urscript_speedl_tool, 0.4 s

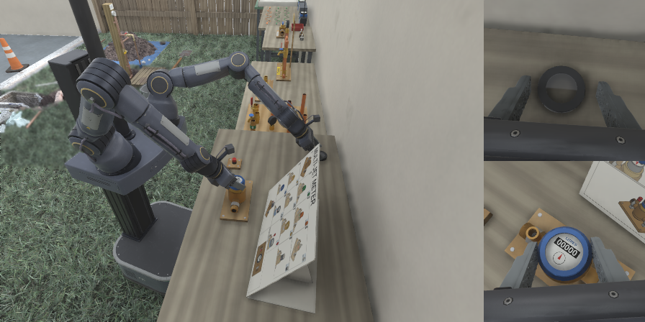R -27 720 719, 53 77 34, 54 0 -84, 58. L 332 789 971, 68 73 -8, -12 0 -99, 74. Base. Camera 1673, -1 66 76, 100 1 0

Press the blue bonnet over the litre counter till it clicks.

speedl(in_tool([0.012, -0.001, -0.013, 0.00, 0.00, 0.00]), a=5) # right
rq_move(147) # right
speedl(in_tool([0.000, 0.000, 0.000, 0.00, 0.00, 0.00]), a=5) # left
rq_move(84) # left
set_base([0.000, 0.000, 0.000])
